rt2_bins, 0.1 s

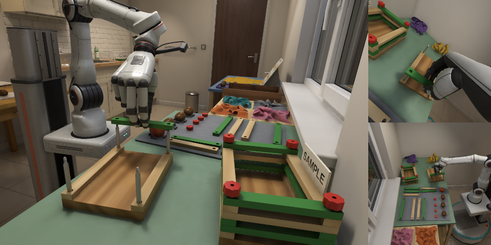R 454 -312 137, 0 0 -100, 3 -100 0, 20, tips 21 46 176, 33 87 177, 9 87 177, -15 61 79, -31 60 72. Base. Camera 689 -908 347, -18 93 -32, 98 20 4

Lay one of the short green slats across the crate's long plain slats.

0 128 128 124 128 127 128 246 128 128 128 128 128 128 128 128 128 128 128 128 128 128 128 128 128 128
